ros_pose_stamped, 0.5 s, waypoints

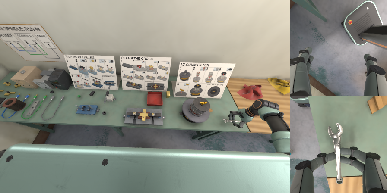R 377 -637 903, 0 1 -100, 100 -4 0, 8, tips 0 -15 130, 12 11 131, -12 10 131. L 108 329 833, 0 0 -100, -64 -77 0, 126, tips 0 75 145, 12 -74 147, -12 -74 147. Base. Camera 120 1 1609, 54 2 -84, 3 -100 0
right_pose: {position: {x: 0.3766, y: -0.6373, z: 0.9032}, orientation: {x: -0.723, y: -0.691, z: -0.002, w: 0.003}}
right_gripper: {position: 0.0078}
right_thumb: {thumb_x: 0.0000, thumb_y: -0.0145, thumb_z: 0.1302}
right_index: {index_x: 0.0115, index_y: 0.0106, index_z: 0.1308}
right_middle: {middle_x: -0.0115, middle_y: 0.0101, middle_z: 0.1307}
left_pose: {position: {x: 0.1083, y: 0.3292, z: 0.8326}, orientation: {x: -0.940, y: 0.342, z: 0.000, w: 0.000}}
left_gripper: {position: 0.1261}
left_thumb: {thumb_x: 0.0000, thumb_y: 0.0751, thumb_z: 0.1455}
left_index: {index_x: 0.0115, index_y: -0.0741, index_z: 0.1465}
left_middle: {middle_x: -0.0115, middle_y: -0.0741, middle_z: 0.1465}
base: {forward: 0.0000, left: 0.0000, turn_left: 0.000}

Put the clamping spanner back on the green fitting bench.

right_pose: {position: {x: 0.3719, y: -0.6416, z: 0.8765}, orientation: {x: -0.720, y: -0.694, z: 0.001, w: -0.001}}
right_gripper: {position: 0.0000}
right_thumb: {thumb_x: 0.0000, thumb_y: -0.0044, thumb_z: 0.1234}
right_index: {index_x: 0.0115, index_y: 0.0017, index_z: 0.1260}
right_middle: {middle_x: -0.0115, middle_y: 0.0014, middle_z: 0.1255}
left_pose: {position: {x: 0.1083, y: 0.3294, z: 0.8325}, orientation: {x: -0.940, y: 0.342, z: 0.000, w: 0.000}}
base: {forward: 0.0000, left: 0.0001, turn_left: 0.000}
